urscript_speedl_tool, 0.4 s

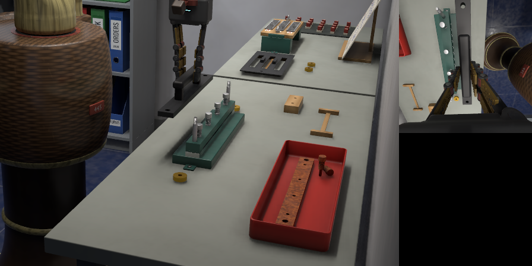R -7 410 1441, 1 100 0, -96 1 28, 25. Base. Camera 574, 2 36 93, 100 -5 0

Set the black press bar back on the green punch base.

speedl(in_tool([-0.002, -0.132, -0.040, 0.00, 0.00, 0.00]), a=5)
rq_move(229)
set_base([0.000, 0.000, 0.000])
